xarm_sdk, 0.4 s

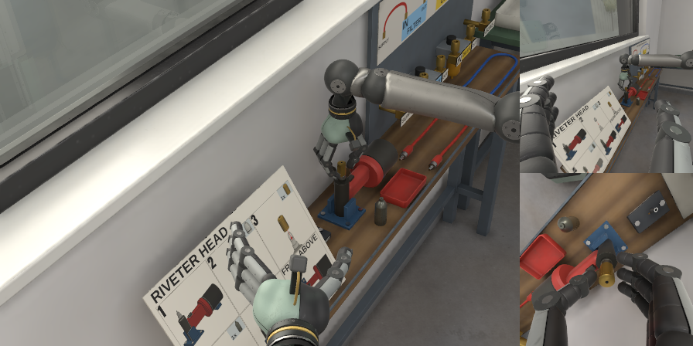R 600 -257 154, 1 0 -100, 74 68 1, 25, tips 0 -21 144, 23 22 146, 0 22 146, -23 22 146. L 465 334 484, 41 -91 -7, -90 -39 -21, 126, tips 0 76 145, 23 -74 147, 0 -74 147, -23 -74 147. Base. Camera 190 906 1127, 37 -69 -62, -91 -42 -8
right.set_servo_cartesian([600.1, -256.8, 153.7, 179.6, 0.1, 132.6])
right.set_gripper_position(171)
right.move_thumb(0.0, -21.4, 144.0)
right.move_index(23.0, 22.0, 146.1)
right.move_middle(0.0, 21.6, 146.1)
right.move_ring(-23.0, 22.1, 146.1)
left.set_servo_cartesian([465.2, 333.9, 483.8, -108.2, -77.1, -137.9])
left.set_gripper_position(850)
left.move_thumb(0.0, 75.7, 144.9)
left.move_index(23.0, -74.1, 146.5)
left.move_middle(0.0, -74.1, 146.5)
left.move_ring(-23.0, -74.1, 146.5)
base.move(0.0, 0.0, 0.0)

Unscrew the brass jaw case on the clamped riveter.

right.set_servo_cartesian([600.7, -256.5, 154.4, 179.8, 0.1, 89.8])
right.set_gripper_position(190)
right.move_thumb(0.0, -23.9, 144.8)
right.move_index(23.0, 22.6, 146.5)
right.move_middle(0.0, 22.2, 146.5)
right.move_ring(-23.0, 22.0, 146.2)
left.set_servo_cartesian([464.7, 334.2, 484.0, -108.1, -77.1, -138.0])
base.move(0.1, -0.1, 0.0)
